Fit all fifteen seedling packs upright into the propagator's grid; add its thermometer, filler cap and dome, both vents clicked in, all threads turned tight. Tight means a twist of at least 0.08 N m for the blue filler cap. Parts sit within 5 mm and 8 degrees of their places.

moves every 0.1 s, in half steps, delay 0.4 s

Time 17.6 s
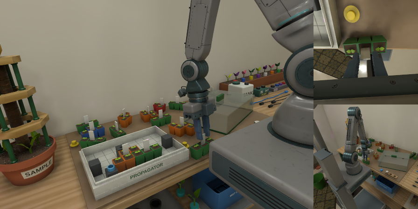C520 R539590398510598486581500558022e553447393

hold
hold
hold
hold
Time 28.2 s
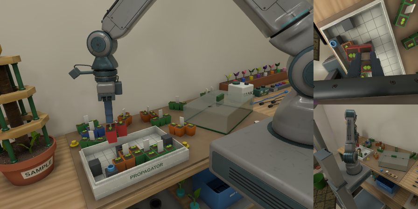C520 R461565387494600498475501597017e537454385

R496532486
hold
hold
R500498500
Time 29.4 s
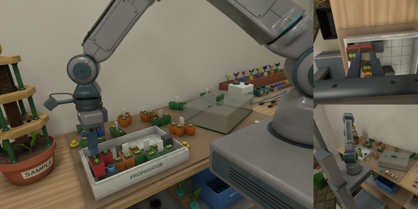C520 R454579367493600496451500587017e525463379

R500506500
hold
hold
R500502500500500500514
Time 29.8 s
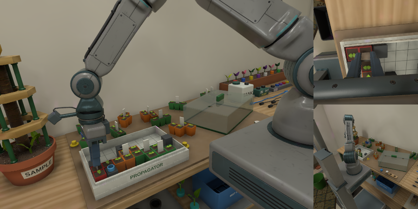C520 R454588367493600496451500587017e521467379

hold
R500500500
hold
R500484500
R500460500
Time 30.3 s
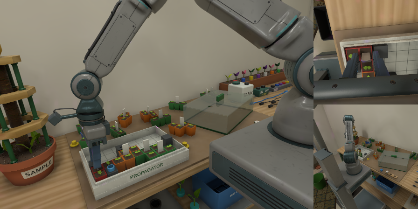C520 R454588367493600495451501587031e521468380

R501444520
R501446554502498500500
R502464589502496498500
R500480605502494498500
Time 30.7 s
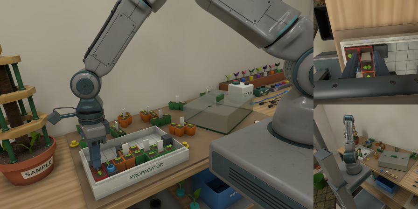C520 R454586367493600496451500587031e521467379

R501492609501494496500
R501498611503494495500
R503502611503494495500
R503504611503492495500
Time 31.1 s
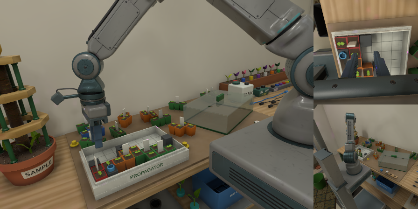C520 R454577379493600496449500586031e526463384

R501504611503492495500
R501504611503494495500
R501506609502494498500
R500510605502494498500
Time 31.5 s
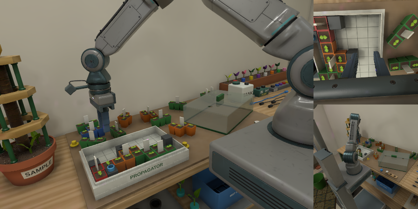C520 R455576401496600498445500584031e528466394

R501516593502496498500
R501520568502498498500
R502518542502498500500
hold
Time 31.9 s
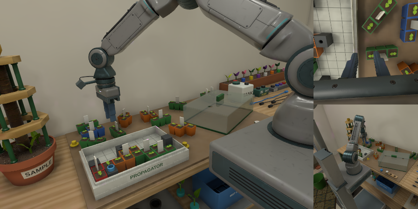C520 R455577424499600499441500581031e529473404

hold
hold
hold
hold
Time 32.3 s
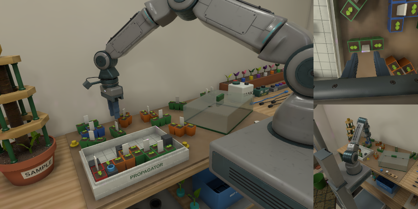C520 R455581437500600500440500580031e528480411

R500522498500500500497
R499544496500502500500
R500554498500502500497
R500544500
R502528502500500500497
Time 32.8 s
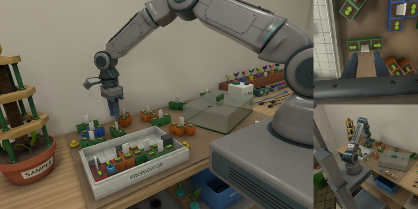C520 R455581437500600500440500580031e528480411

R500516500
R500504500500500500497
hold
R502500500500500500497
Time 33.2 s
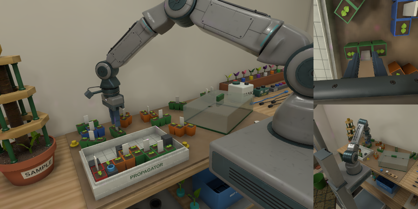C520 R455591436500600500440500580022e526485412

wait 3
R502474500
R505448495
R517424477500502500500
R532424457500504500500
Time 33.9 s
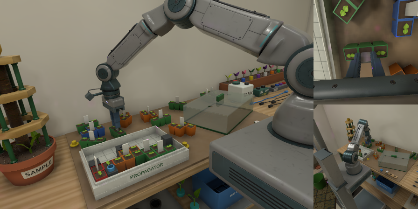C520 R455592436500600500440500580019e525486412

R548436439500506500500
R561456427500508500500
R565476418500510500500
R565488416500510500500
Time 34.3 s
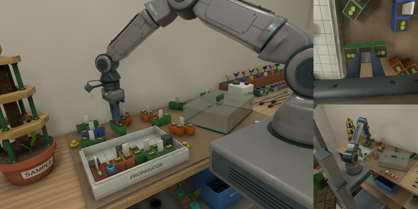C520 R457581433500600500441500581019e528480410

R565496416498510500500
R562502423498510500500
R550512439
R534518457500504498500
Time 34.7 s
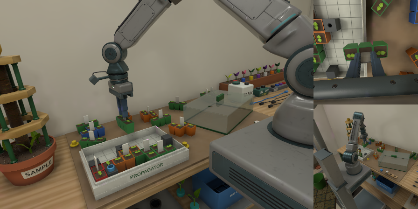C520 R469573418500600501446499584019e537463402

R517514479
hold
hold
hold
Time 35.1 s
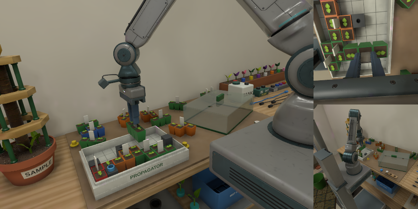C520 R481575404499600500450499587019e542454394

R498512498
R498526498
R498544498
R498550500
R500546500
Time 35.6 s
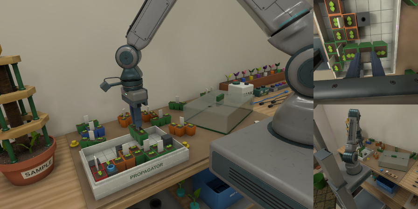C520 R482576402500600500451500587019e542453393

R500534502
R502518500
hold
hold
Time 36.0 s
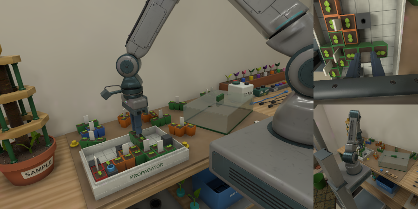C520 R482584402500600500451500587019e538458395

R500502500500500500512
hold
R500500500
hold
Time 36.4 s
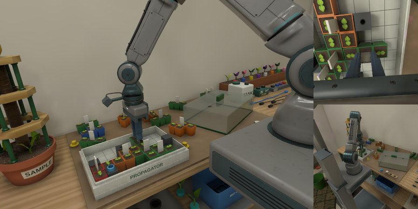C520 R481588402500600500451500587019e535460395

R500482500
R500456500
R503442524
R507448564500502500500
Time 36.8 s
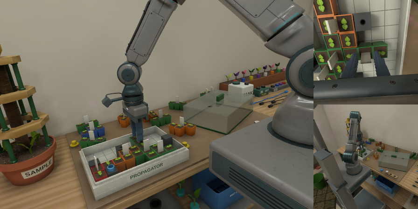C520 R481588402500600500451500587031e535460395

R508466600500504500500
R508484614500506500500
R508494616500506500500
R508500616500506500500
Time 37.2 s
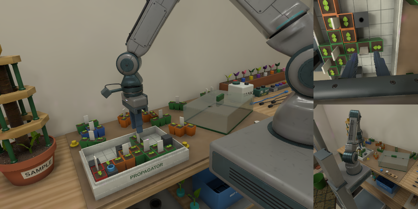C520 R482580405500600500451500587031e539456395

R508502618500506500500
R510502618500506500500
R508502616500508500500
R508504616500508500500
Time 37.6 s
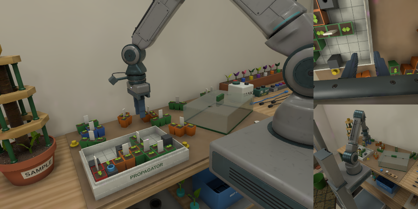C520 R483576428500600500455500589031e545458404

R508506614502506500500
R508510614502504500500
R508514600502504500500
R505520578
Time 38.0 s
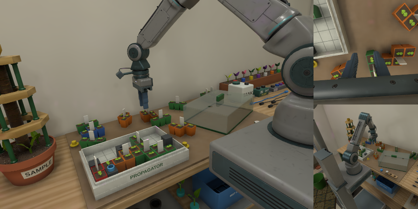C520 R485577451500600499459501591031e547465415

R503518548
hold
R501502504
hold
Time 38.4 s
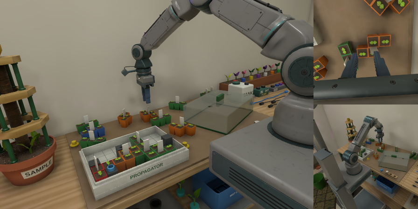C520 R487579473500600500462500593031e547476425

hold
R500522498500502500497
R497544496
R498554498500502500497
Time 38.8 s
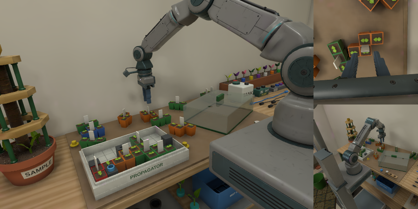C520 R487581477500600500462500593031e546481428

R498542500
R502526500500500500497
R502514500
R500506500500500500497
